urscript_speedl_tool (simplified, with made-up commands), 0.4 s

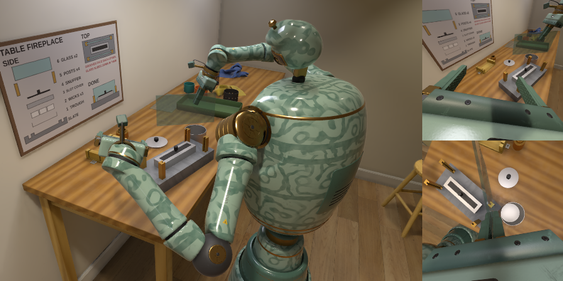R -33 511 1218, -39 92 -10, -27 0 96, 4. L -233 460 774, -26 26 93, 94 29 19, 110. Base. Camera 761, 3 50 87, 100 -6 0

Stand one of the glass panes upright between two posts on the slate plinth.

right: speedl(in_tool([0.107, -0.066, 0.048, 0.28, 0.00, -0.64]), a=5)
right: rq_move(255)
left: speedl(in_tool([0.000, 0.000, 0.000, 0.00, 0.00, 0.00]), a=5)
left: rq_move(0)
set_base([0.000, 0.000, 0.000])
